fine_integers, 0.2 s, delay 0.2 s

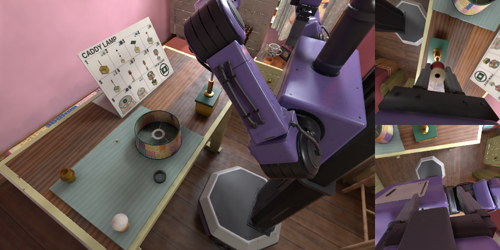R 147 -144 1166, 0 0 -100, 0 -100 0, 94. L 373 -116 1011, 0 0 -100, 100 3 0, 34. Base. Camera 175 546 1436, 26 -58 -77, -89 -46 5
14724,-14439,116613,-31409,0,22,9400,37313,-11639,101062,-21846,-22571,-51,3440,0,0,0

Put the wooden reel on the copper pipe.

14730,-14454,116634,-31409,0,20,9400,37324,-11725,99857,-21848,-22566,-52,2284,1,-2,0
